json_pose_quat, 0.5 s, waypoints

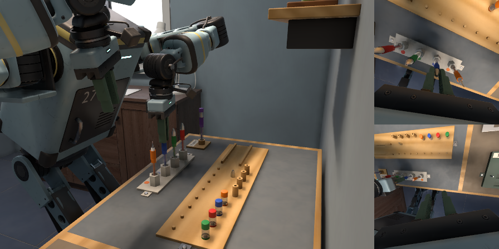R 357 -278 283, 0 25 -97, 24 -94 -24, 26. L 344 -36 122, 0 0 -100, 17 -99 0, 12. Base. Camera 742 -757 414, -39 87 -30, 92 40 -2
{"right": {"position": [0.357, -0.278, 0.283], "rotation": [0.123, -0.985, -0.121, -0.016], "gripper": 0.026}, "left": {"position": [0.344, -0.036, 0.122], "rotation": [0.002, -0.997, -0.083, -0.001], "gripper": 0.012}, "base": [0.000, 0.000, 0.000]}

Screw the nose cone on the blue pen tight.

{"right": {"position": [0.357, -0.278, 0.282]}, "left": {"position": [0.344, -0.036, 0.121], "rotation": [0.001, -0.889, 0.459, -0.002], "gripper": 0.000}}
